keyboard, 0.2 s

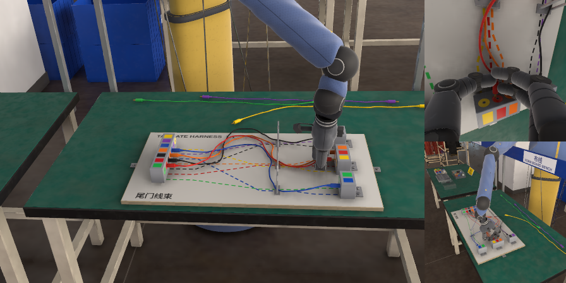R 268 843 1237, 3 93 36, 21 -36 91, 0, tips 0 -9 161, 15 2 161, -15 15 160. Base. Camera 882, -3 52 85, 100 6 0

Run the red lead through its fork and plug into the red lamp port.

> a9 f1 w2 B 0 0 0.1
